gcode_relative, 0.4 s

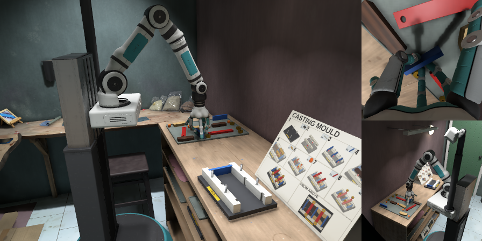R 479 141 35, 0 0 -100, 96 27 0, 21, tips 0 -19 147, 112 -36 130, 11 15 146, -11 15 147, -113 -37 129. Base. Camera 295 -1234 584, 6 94 -33, 100 -7 -3

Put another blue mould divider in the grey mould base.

G91 G1 X0.0 Y0.0 Z0.0 A0.0 B0.0 C0.0 S13.4
M100 (thumb) 0.0 6.5 0.0
M100 (middle) -2.5 -2.3 -0.1
M100 (ring) 2.9 -3.9 0.7
